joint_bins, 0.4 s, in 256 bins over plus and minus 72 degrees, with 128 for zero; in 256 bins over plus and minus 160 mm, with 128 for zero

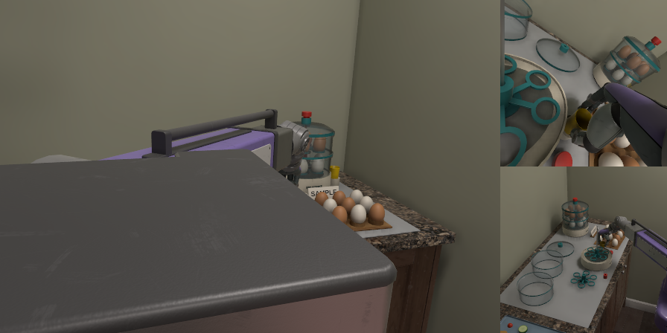R joints 43 88 88 18 -54 -28, 582 -407 72, 3 2 -100, 94 -35 2, 33, tips 16 22 122, 24 70 123, 7 70 122, -8 29 67, -17 31 59. Torso joints 698. Base. Camera -322 -40 440, 92 -29 -27, -29 -96 3

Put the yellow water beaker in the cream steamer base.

128 126 128 128 129 127 49 127 127 128 129 129 128 128 128 128 128 128 131 128 128 130 128 128 128 128
